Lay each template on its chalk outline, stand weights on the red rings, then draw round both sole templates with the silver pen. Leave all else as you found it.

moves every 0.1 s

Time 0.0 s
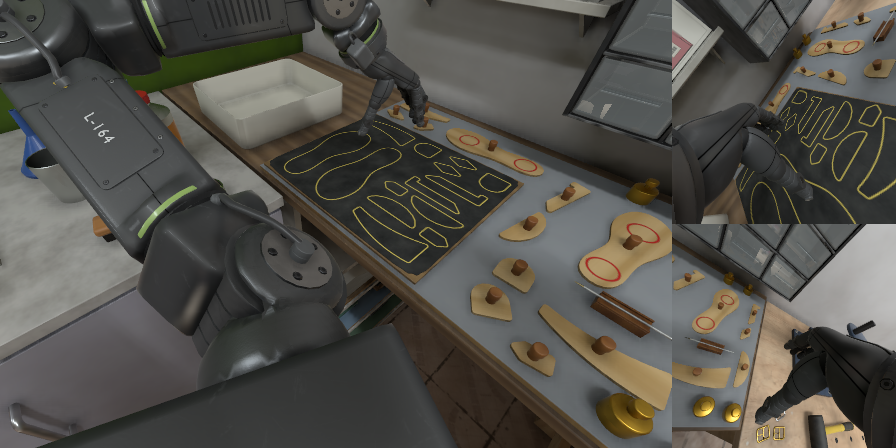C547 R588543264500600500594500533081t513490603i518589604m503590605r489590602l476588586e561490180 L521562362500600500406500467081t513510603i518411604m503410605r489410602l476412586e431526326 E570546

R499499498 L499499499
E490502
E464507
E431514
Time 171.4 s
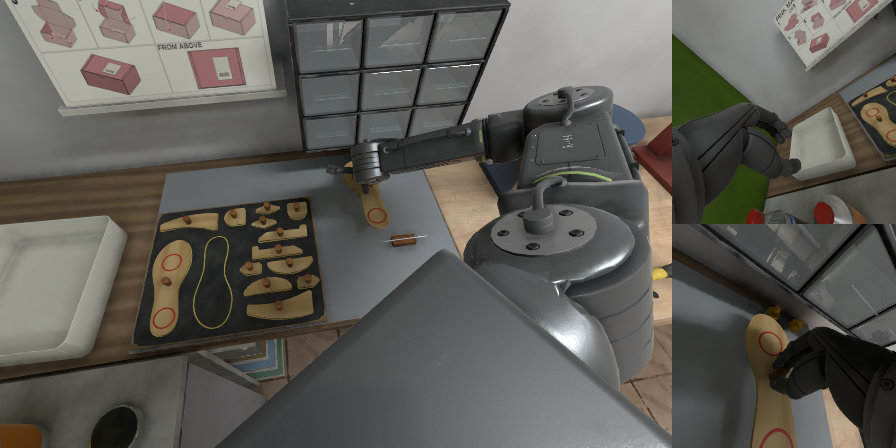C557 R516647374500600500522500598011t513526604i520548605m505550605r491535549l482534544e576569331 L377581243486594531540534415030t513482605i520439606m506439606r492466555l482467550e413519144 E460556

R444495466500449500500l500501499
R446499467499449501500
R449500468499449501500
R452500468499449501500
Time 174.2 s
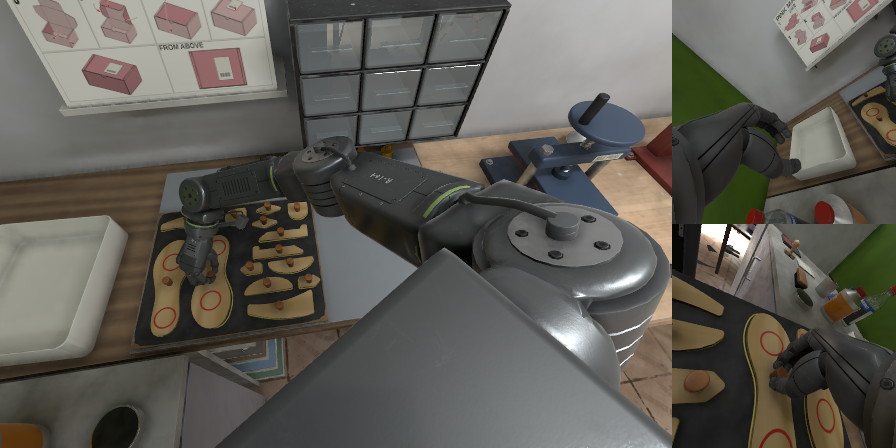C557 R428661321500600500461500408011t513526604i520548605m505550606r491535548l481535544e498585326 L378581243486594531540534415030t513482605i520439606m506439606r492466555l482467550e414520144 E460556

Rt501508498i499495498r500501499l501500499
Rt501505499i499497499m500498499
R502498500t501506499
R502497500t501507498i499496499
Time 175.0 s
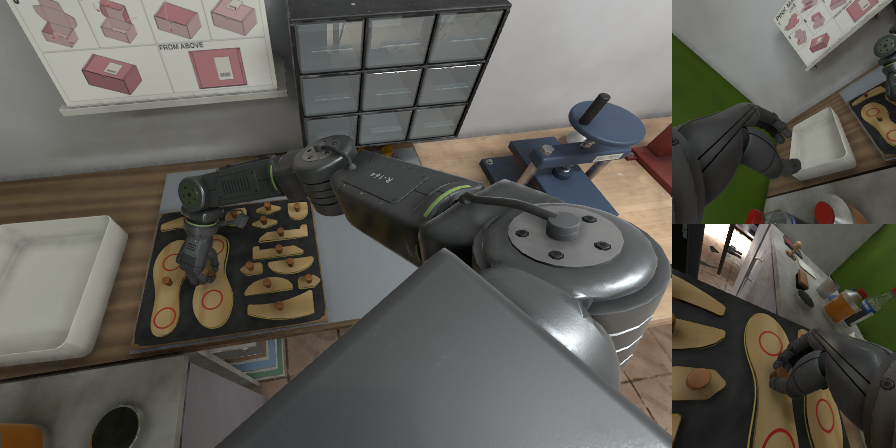C557 R428661321500600500462500407011t513526605i520548605m506550605r491536549l482535544e498585326 L378581243486594531540534415030t513482605i520439606m506439606r492466555l482467550e414520144 E460556

R503500500
R502502500
hold
hold
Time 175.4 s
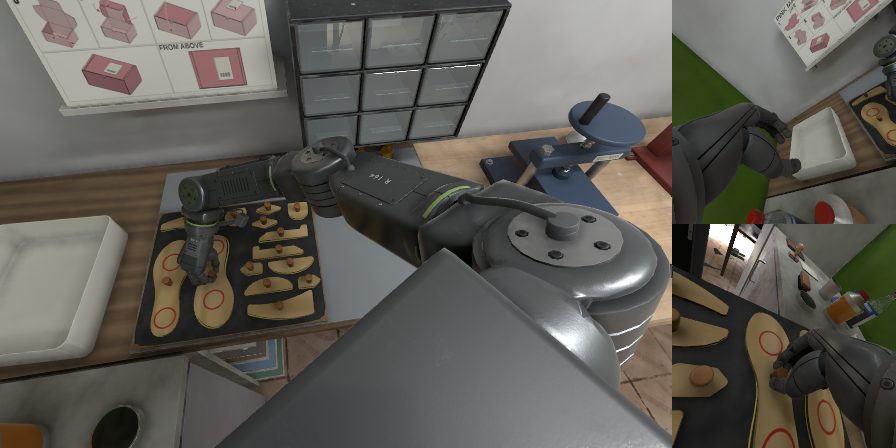C557 R428661321500600500464500407011t513526605i520547605m506550605r491535549l482535544e497585325 L378581243486594531540534415030t513482605i520439606m506439606r492466555l482467550e414520144 E460556

hold
R502499500
R502497500
R502497500500501500500
R502497499500503500500
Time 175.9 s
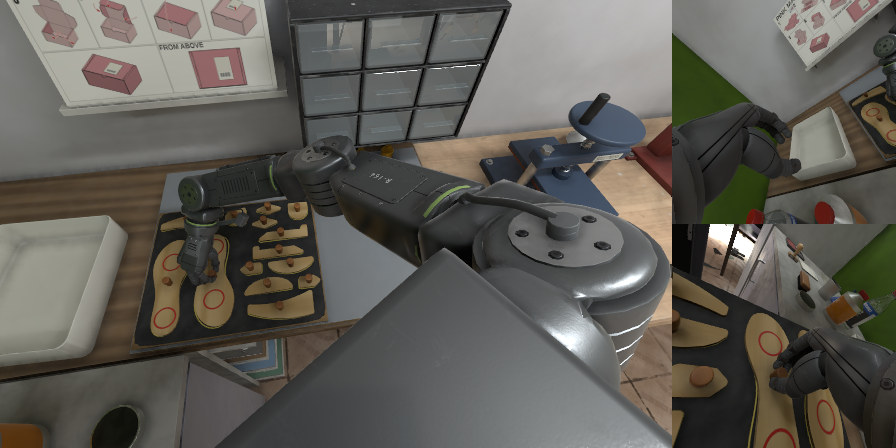C557 R428661321501600500464500407011t513526605i520547605m506550605r491535549l482535544e498585325 L378581243486594531540534415030t513482605i520439606m506439606r492466555l482467550e414520144 E460556

R502498499500504500500
R502499498500504501500
R502501499
R502502499
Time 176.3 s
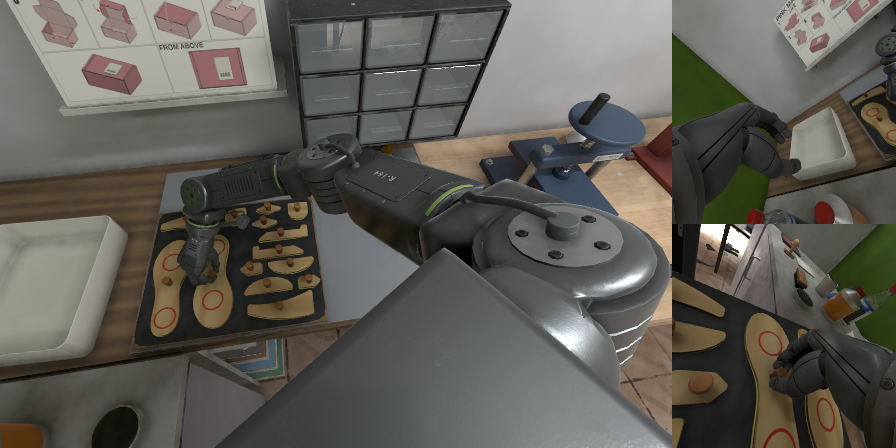C557 R428661321500600500460500408011t513526605i520547605m506550605r491535549l482535544e500585327 L378581243486594531540534415030t513482605i520439606m506439606r492466555l482467550e414520144 E460556

R502502500
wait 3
Rt500503499i500499499m500499499
Rt500501500i500500501m500500501
Rt500499500i500501500m500501500
Rt500498500i500502500m500502500
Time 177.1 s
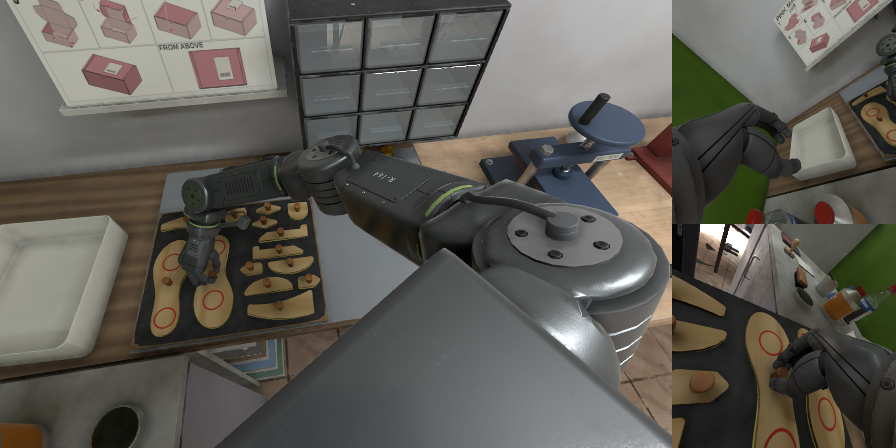C557 R428661321500600500460500408013t513525605i520548606m506551606r491535549l482535544e499586326 L378581243486594531540534415030t513482605i520439606m506439606r492466555l482467550e414520144 E460556

Rt500497500i500502499m500502499
Rt500497500i500503500m500503500
Rt500493500i500511500m500508500r500500502l500499502
Rt500495500r500500503l500499503
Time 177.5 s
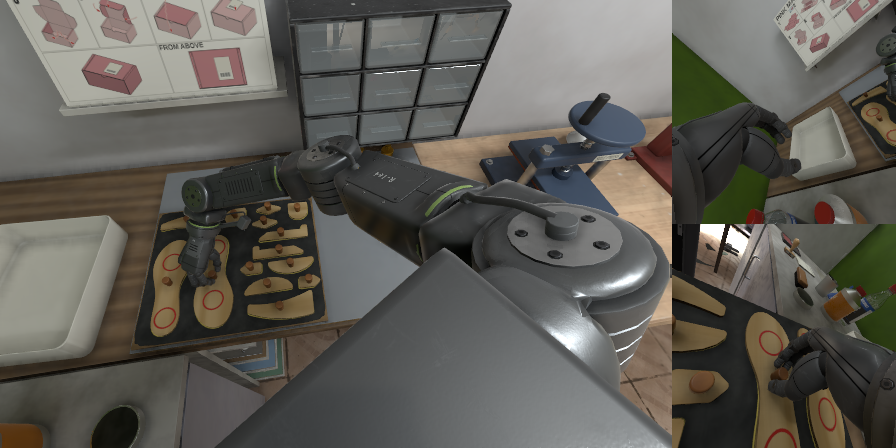C557 R428662321500600500460500408021t513521605i520553605m506555605r492535549l482534545e500586326 L378581243486594531540534415030t513482605i520439606m506439606r492466555l482467550e414520144 E460556

Rt500497500r500500503
Rr500500503l500500502
hold
Rl500500501
Rr500500501l500500501
Rr500500501
R501497500l501500501
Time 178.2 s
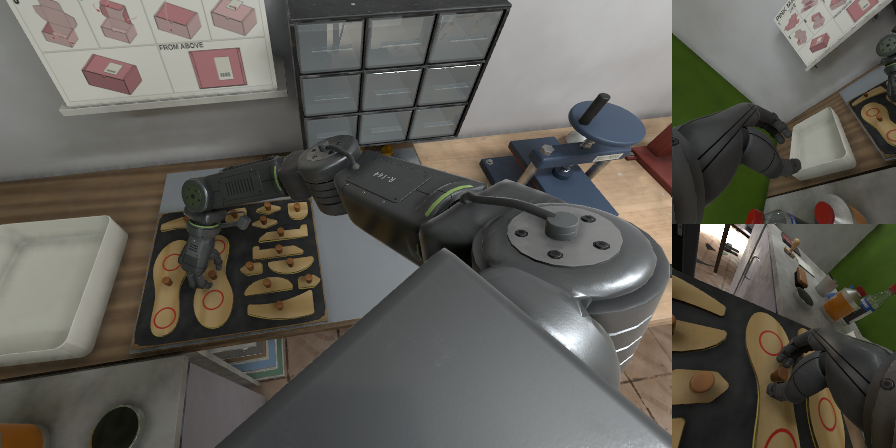C557 R428662321500600500460500408030t513518605i520560605m506560605r492535554l481534549e500586326 L378581243486594531540534415030t513482605i520439606m506439606r492466555l482467550e414520144 E460556

R501495500r500499501
R502489500
R502483499
R503470498r500500501l500499501
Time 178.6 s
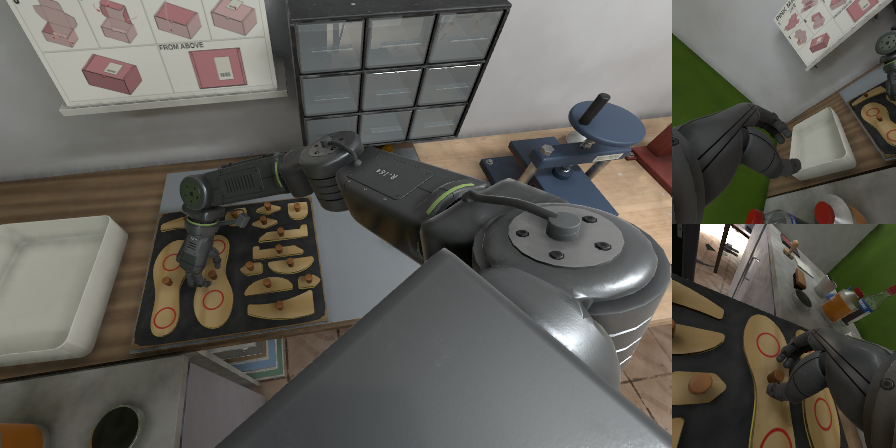C557 R428659321500600500460500408030t513518605i520560605m506560605r492534555l482534549e501584328 L378581243486594531540534415030t513482605i520439606m506439606r492466555l482467550e414520144 E460556

R506453494e516472522
R509436491
R512425487
R513425487
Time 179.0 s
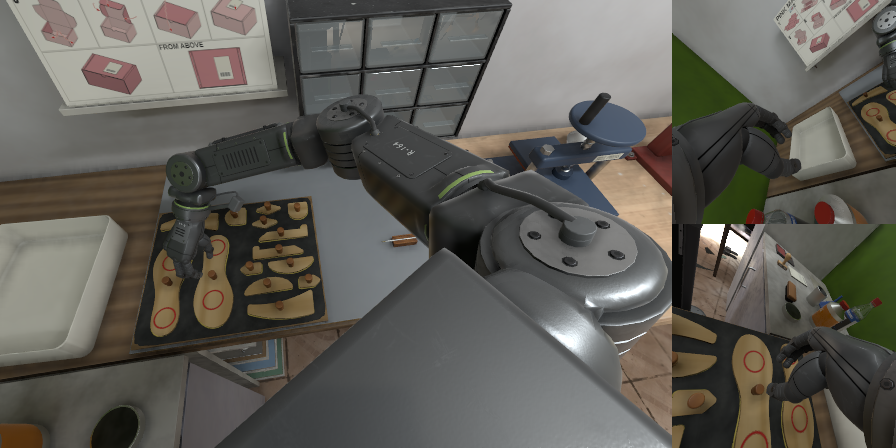C557 R430640318499600501460500408030t513518605i520560605m506560605r492534556l482533550e508573336 L378581243486594531540534415030t513482605i520439606m506439606r492466555l482467550e414519144 E460556

R512432487e515465515
R509450491499500499500e509473509
R505471494e504484504
R503489498e502493502
